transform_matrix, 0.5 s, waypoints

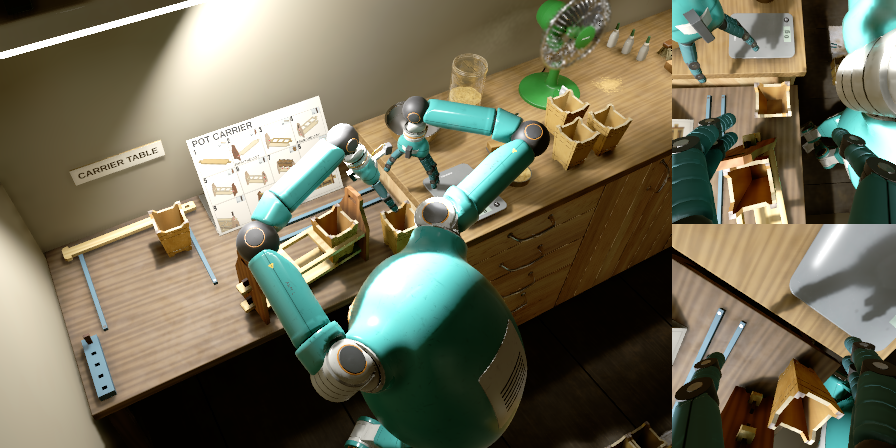R 262 -463 157, -1 0 -100, -100 -9 1, 126, tips 0 -76 146, 12 74 147, -12 74 147. L 245 -248 291, -27 -36 -89, -81 59 1, 106, tips 0 62 145, 12 -60 147, -12 -60 147. Base. Camera -251 759 1443, 35 -56 -75, -86 -51 -2
right matrix: 0.092 -0.996 -0.014 0.262 -0.996 -0.092 -0.003 -0.463 0.002 0.014 -1.000 0.157; gripper: 0.126; thumb: 0.000 -0.076 0.146; index: 0.012 0.074 0.147; middle: -0.012 0.074 0.147
left matrix: -0.519 -0.810 -0.273 0.245 -0.723 0.586 -0.365 -0.248 0.455 0.008 -0.890 0.291; gripper: 0.106; thumb: 0.000 0.062 0.145; index: 0.012 -0.060 0.147; middle: -0.012 -0.060 0.147
base: 0.000 0.000 0.000

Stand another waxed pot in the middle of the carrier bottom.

right matrix: 0.092 -0.996 -0.015 0.263 -0.996 -0.092 -0.003 -0.464 0.001 0.015 -1.000 0.157; middle: -0.012 0.073 0.147
left matrix: -0.550 -0.802 -0.234 0.233 -0.734 0.598 -0.323 -0.285 0.399 -0.006 -0.917 0.236; thumb: 0.000 0.063 0.145; index: 0.012 -0.061 0.147; middle: -0.012 -0.061 0.147
